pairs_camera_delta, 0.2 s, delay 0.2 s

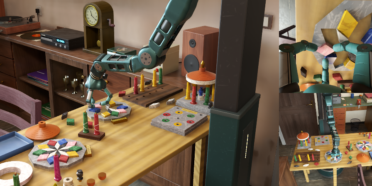R -204 60 1889, 0 93 37, 58 30 -76, 44, tips 0 -31 136, 26 15 136, -27 15 136. Base. Camera 1615, 0 -93 -37

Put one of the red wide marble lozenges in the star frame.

position x=-6 y=-3 z=-56 rotation rx=+0.1 ry=-1.7 rz=-0.5 grip=+3 thumb thumb_x=+0 thumb_y=+0 thumb_z=+0 index index_x=+2 index_y=+1 index_z=+0 middle middle_x=-1 middle_y=+1 middle_z=+0 | base forward=+0 left=+0 turn_left=+0.0
